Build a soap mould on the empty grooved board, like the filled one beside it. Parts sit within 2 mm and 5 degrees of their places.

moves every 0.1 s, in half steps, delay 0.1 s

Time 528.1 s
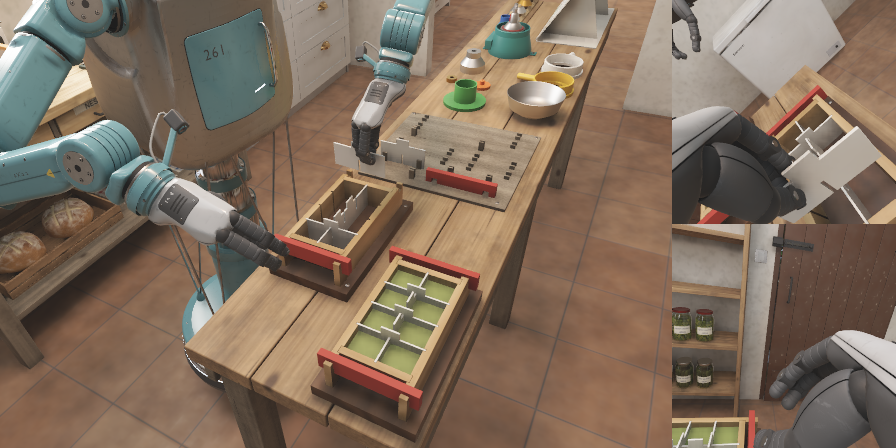C540 R471607367561578517554476419031t515524624i524570625m506569625e363597403 L505632453500600501549500587000t515460624i525446626m507445625e538569543

L465522434498498499500e475508432
L477524456t501493498i498505498m499504498
L486526475
L493524489
L497522497
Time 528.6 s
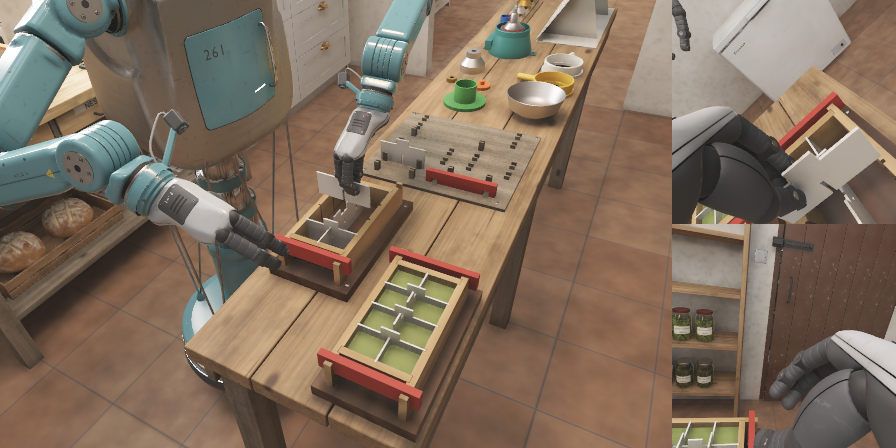C540 R471607367561578517554476419031t515524624i524570625m506569625e363597403 L498638440500600500549500587000t515460625i524447625m506446625e532572527

L502518500500500500500
L502514500
L500508500
hold
hold
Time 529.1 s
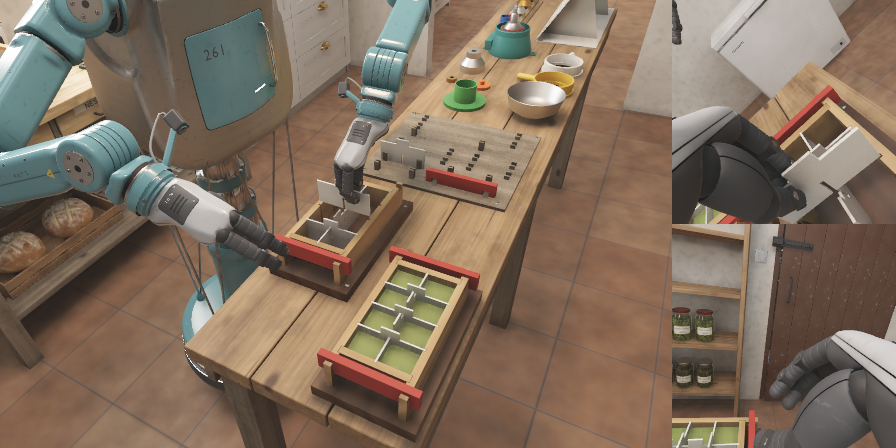C540 R471607367561578517554476419031t515524624i524570625m506569625e363597403 L498642440500600500549500587000t515460625i524447625m506446625e531575526

hold
L500502502498498500500
L500504502495496503500
L499506504495496503500
L500504502495498503500
L500504502
hold
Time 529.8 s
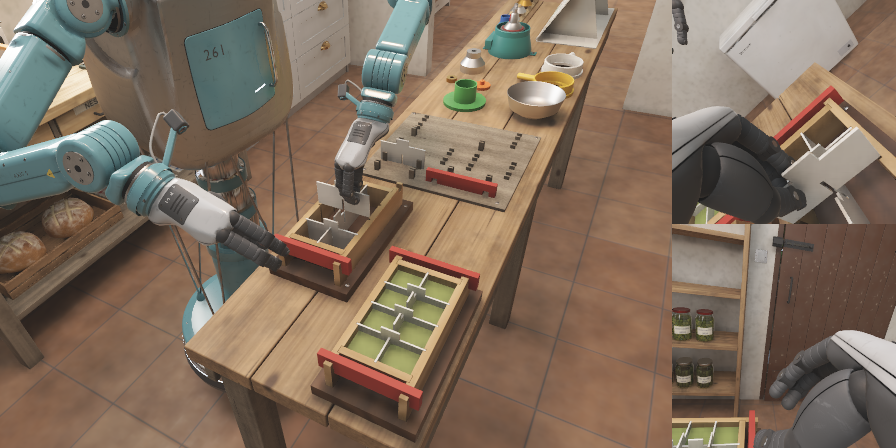C540 R471607367561578517554476419031t515524624i524570625m506569625e363597403 L498642440498600496547504588000t515460625i524447625m506446625e532576528

hold
L500500500500498500500
hold
hold
hold
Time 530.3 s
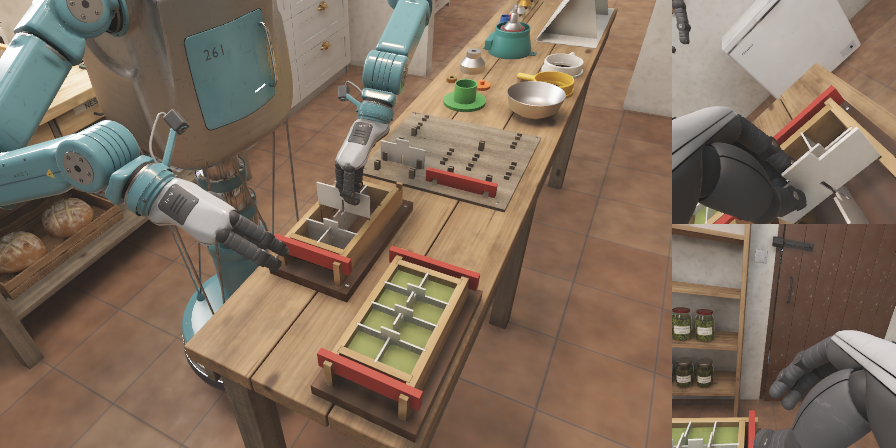C540 R471607367561578517554476419031t515524624i524570625m506569625e363597403 L498643440498600496546505589000t515460625i524447625m506446625e532577529

L500502500t501492498i500504499m500503499
L500504500
hold
L500502500
L500502500
hold
